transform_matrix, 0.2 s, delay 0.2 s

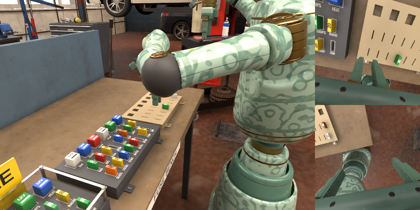R 331 -241 300, 0 0 -100, 0 -100 0, 110. L 431 179 105, 0 0 -100, 0 -100 0, 20. Base. Camera 172 838 427, 33 -84 -43, -93 -36 -1
right matrix: 1.000 0.000 -0.001 0.331 0.000 -1.000 -0.001 -0.241 -0.001 0.001 -1.000 0.300; gripper: 0.110
left matrix: 1.000 0.001 -0.004 0.431 0.001 -1.000 0.004 0.179 -0.004 -0.004 -1.000 0.105; gripper: 0.020
base: 0.000 0.000 0.000

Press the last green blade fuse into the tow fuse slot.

right matrix: 1.000 0.000 -0.001 0.331 0.000 -1.000 0.000 -0.241 -0.001 0.000 -1.000 0.300
left matrix: 1.000 0.000 -0.004 0.431 0.000 -1.000 -0.002 0.094 -0.004 0.002 -1.000 0.091
